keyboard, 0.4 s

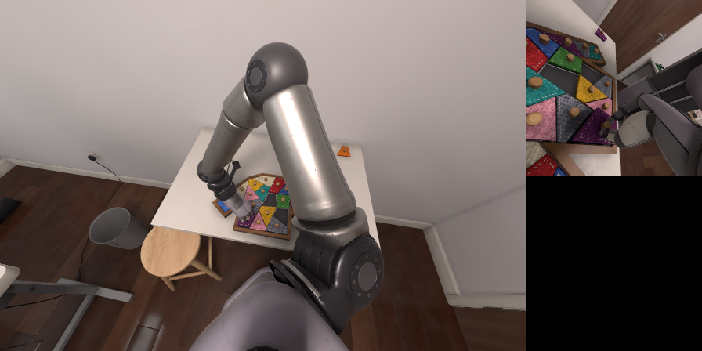R -59 555 223, 0 100 -1, 75 -1 -66, 4, tips 13 27 104, 13 49 106, 6 37 56, -8 35 50. Base. Head -40 55. Camera 602, 0 82 57, 100 0 0

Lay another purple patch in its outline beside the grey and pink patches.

> a1 f4 w1 q1 x4
